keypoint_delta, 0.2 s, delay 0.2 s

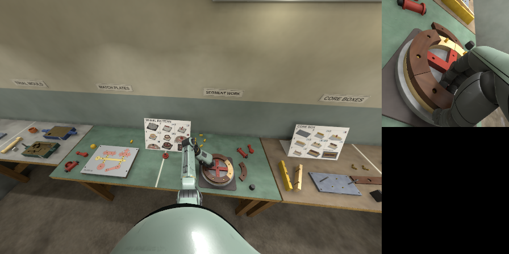R 109 883 483, 1 100 -3, 97 -2 -24, 35, tips 18 28 148, 31 82 150, 9 82 150, -14 51 67. Base. Head -9 45. Camera 955, 0 71 71, 100 0 0

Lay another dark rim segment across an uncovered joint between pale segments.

R509468499491500502508500498t501495500i500508500m500507500r500499504 B500500500
